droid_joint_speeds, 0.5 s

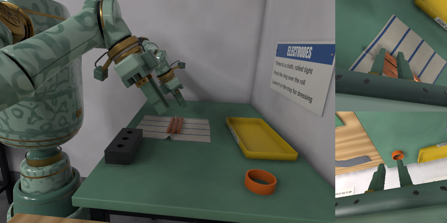R joints 41 63 -21 135 95 -121 -84, 460 -332 1052, 57 -7 -82, 13 99 1, 26. L joints 89 24 -96 103 82 -104 -46, 544 90 944, 51 13 -85, 31 -95 4, 25. Torso joints 328. Base. Camera 457 -791 1184, 3 95 -30, 100 -2 3

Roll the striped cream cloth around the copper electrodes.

[0.43, -0.64, -0.71, -0.14, -0.16, -0.49, 0.61, 0.76, -0.08, 0.38, 0.07, 0.23, -0.42, 0.62, -1.18, 0.77, 0.001, 0.000, 0.000, 0.000]
